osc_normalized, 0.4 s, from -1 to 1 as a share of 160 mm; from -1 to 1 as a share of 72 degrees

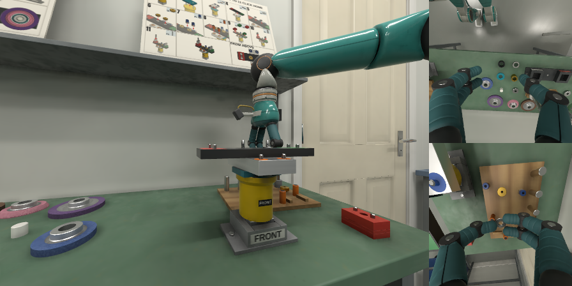R 500 -267 116, 1 0 -100, 99 -14 1, 8, tips 0 -14 130, 12 11 131, -12 11 130. L 320 210 234, 0 -1 -100, 4 100 -1, 64, tips 0 41 145, 12 -40 147, -12 -40 147. Base. Head -18 0. Camera 185 -28 159, 95 -31 0, -31 -95 0

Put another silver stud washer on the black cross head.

[-0.186, 0.290, 0.341, -0.003, 0.000, 0.435, 1.00, 0.000, 0.000, 0.000, 0.000, 0.000, 0.000, 0.000, 0.000, 0.000, 0.000, 0.000, 0.000, 0.000, 0.000, 0.000, -0.01, 0.000, 0.000, 0.000, 0.000, 0.000, 0.000, 0.000, 0.000, 0.000, 0.000, 0.000, 0.000, 0.000, 0.000]
